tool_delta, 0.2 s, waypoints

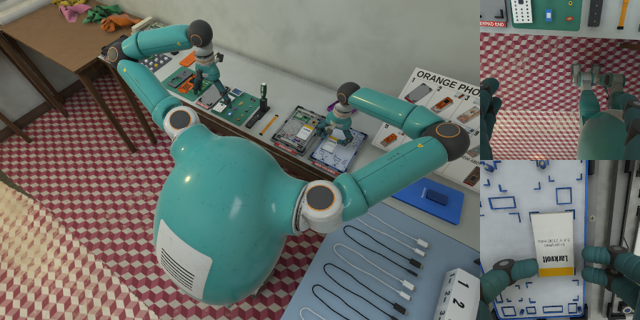R 307 807 635, -1 100 1, -81 -1 59, 42, tips 0 -30 129, 12 29 131, -12 29 131. L -139 628 713, 0 100 0, 80 0 -59, 126, tips 0 75 145, 12 -74 147, -12 -74 147. Base. Camera 827, -5 82 57, 100 6 0

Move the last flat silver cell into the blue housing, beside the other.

R502523495500500500501t500499500i500500500m500500500 L500500500 B500500500
